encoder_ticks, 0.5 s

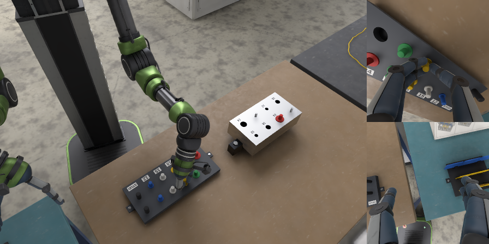R joints -1 16 106 40 -95 84, 645 -137 204, 53 2 -85, 14 -99 6, 126, tips 0 -75 146, 12 74 147, -12 74 147. L joints 14 18 79 34 -75 122, 620 292 38, 0 0 -100, 74 -67 0, 2, tips 0 10 145, 12 -9 147, -12 -9 146. Torso joints 676. Base. Camera 1017 153 896, -58 20 -79, 33 94 0
2035,2235,3249,2505,971,3004,126,0,-75,146,12,74,147,-12,74,147,2205,2257,2950,2429,1195,3432,2,0,10,145,12,-9,147,-12,-9,146,676,0,0,2048

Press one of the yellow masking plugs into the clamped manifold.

2034,2235,3250,2505,971,3004,126,0,-75,146,12,74,147,-12,74,147,2299,2199,3151,2463,1157,3386,0,0,5,143,12,-6,145,-12,-6,145,676,0,0,2048
